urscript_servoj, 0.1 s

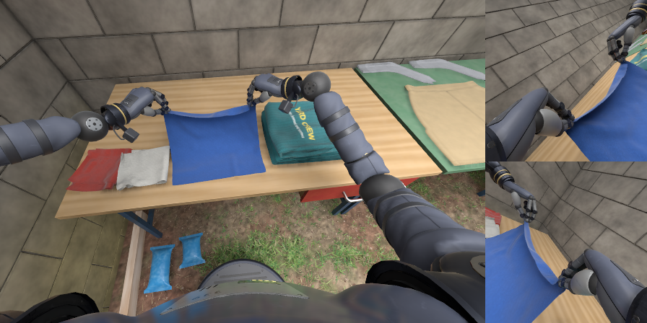R joints 42 26 -28 91 64 -54 -21, 651 -84 967, 32 36 -88, 59 65 48, 0, tips 16 42 125, 22 51 125, 6 47 125, -10 43 56, -22 42 51. L joints 94 60 -116 101 122 11 -32, 639 206 967, 52 -36 -78, -64 44 -63, 0, tips 15 -40 125, 23 -47 125, 7 -52 127, -10 -43 56, -22 -42 51. Torso joints 671. Base. Head -5 55. Camera 122 -6 1372, 57 -5 -82, -9 -100 0
servoj([0.7367, 0.4484, -0.4929, 1.5919, 1.1170, -0.9504, -0.3605]) # right
rq_move(255) # right
set_thumb([0.016, 0.042, 0.125]) # right
set_index([0.022, 0.051, 0.125]) # right
set_middle([0.006, 0.047, 0.125]) # right
set_ring([-0.010, 0.043, 0.056]) # right
set_little([-0.022, 0.042, 0.051]) # right
servoj([1.6366, 1.0524, -2.0285, 1.7576, 2.1284, 0.1861, -0.5636]) # left
rq_move(255) # left
set_thumb([0.015, -0.040, 0.125]) # left
set_index([0.023, -0.047, 0.125]) # left
set_middle([0.007, -0.052, 0.127]) # left
set_ring([-0.010, -0.043, 0.056]) # left
set_little([-0.022, -0.042, 0.051]) # left
set_torso([0.671])
set_base([0.000, 0.000, 0.0000])
set_head([-0.0875, 0.9604])

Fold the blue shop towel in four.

servoj([0.7405, 0.4185, -0.4999, 1.5194, 1.1011, -0.9016, -0.3954]) # right
set_thumb([0.019, 0.078, 0.107]) # right
set_index([0.019, 0.034, 0.117]) # right
set_middle([0.003, 0.031, 0.115]) # right
set_ring([-0.011, 0.043, 0.056]) # right
set_little([-0.021, 0.042, 0.051]) # right
servoj([1.5796, 1.0056, -1.9805, 1.6743, 2.0842, 0.1574, -0.5225]) # left
set_thumb([0.019, -0.075, 0.107]) # left
set_index([0.018, -0.033, 0.117]) # left
set_middle([0.005, -0.035, 0.116]) # left
set_little([-0.021, -0.042, 0.051]) # left
set_base([0.000, 0.000, -0.0001])
set_head([-0.0852, 0.9599])
